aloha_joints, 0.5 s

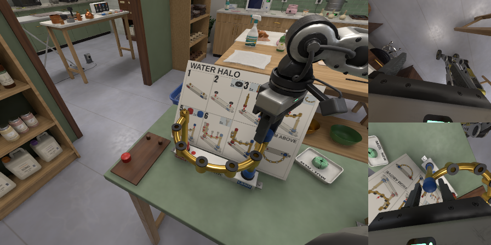R joints 91 85 -80 131 -82 98 32, 306 -325 1061, 0 0 -100, -25 97 0, 42. L joints 6 112 2 102 113 -93 12, 342 455 1150, 0 0 -100, 0 -100 0, 110. Torso joints 466. Base. Head -23 41. Camera 117 -33 1347, 69 -29 -66, -39 -92 0
[0.111, 1.956, 0.035, 1.788, 1.978, -1.629, 0.216, 1.00, 1.590, 1.488, -1.391, 2.283, -1.437, 1.717, 0.558, 0.39, 0.466, 0.000, 0.000, 0.000, -0.400, 0.722]

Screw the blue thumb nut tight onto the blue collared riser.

[0.111, 1.964, 0.036, 1.784, 1.985, -1.629, 0.213, 1.00, 1.759, 1.486, -1.559, 2.280, -1.425, 1.711, -0.543, 0.39, 0.464, 0.000, 0.000, 0.000, -0.398, 0.722]
